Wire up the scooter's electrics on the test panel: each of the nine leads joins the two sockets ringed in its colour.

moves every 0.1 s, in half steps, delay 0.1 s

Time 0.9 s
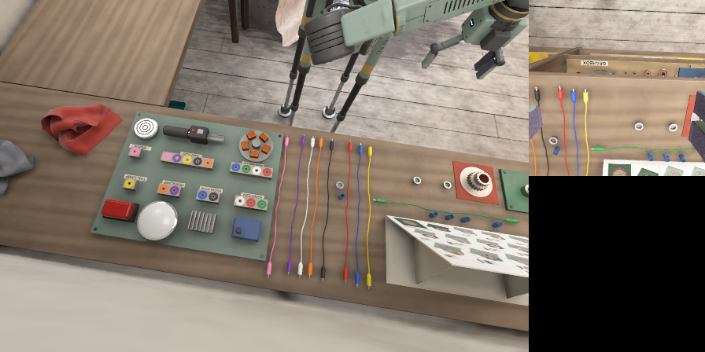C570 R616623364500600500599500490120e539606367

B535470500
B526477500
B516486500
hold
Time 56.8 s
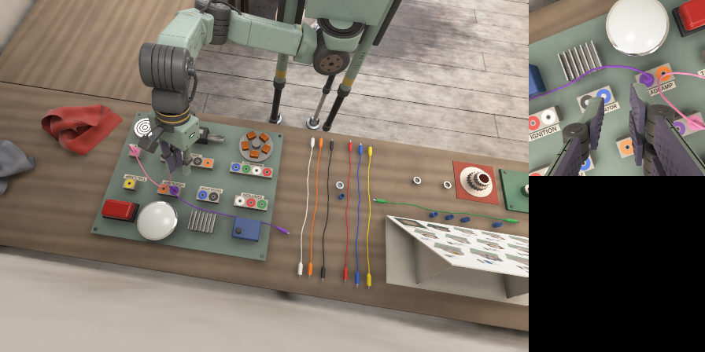C570 R459645305488595470416506553023e469629404

R622500445511568495500
R622500445511568498500
R621500446509568499500
R623500446508568502500
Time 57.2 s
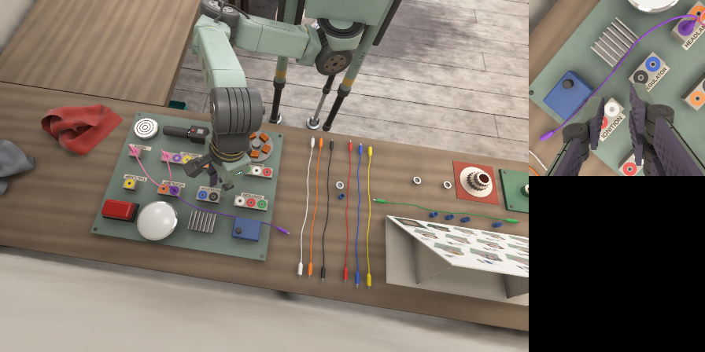C570 R484645294480597486450502587023e477618385

R622502447506568505500
R619508447505568507500e581482393
R608530452501566509500e575500402
R589556460501560509500
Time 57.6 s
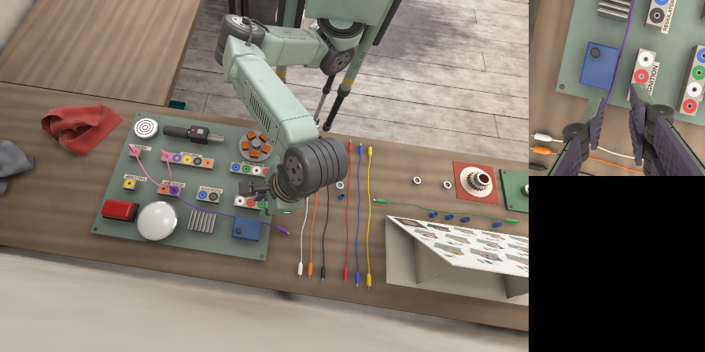C570 R510646283475597503497496600023e492611362

R555582474498546508500
R529600485496534505500
R508602494496524501500
R504594499496520501500
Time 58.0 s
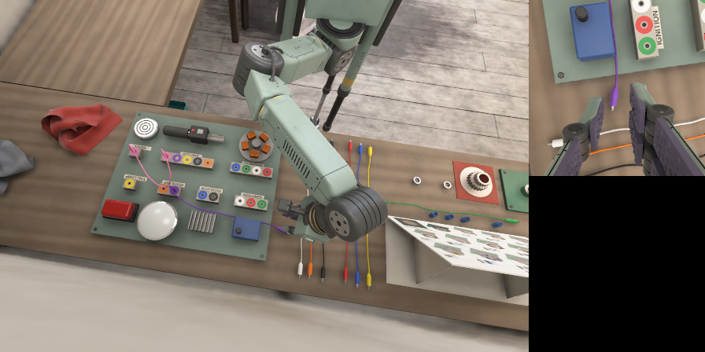C570 R523661277471595512531497595023e500616349

R500572500496514501500
R500552500497510499500
R500528500
R500510500500502500500
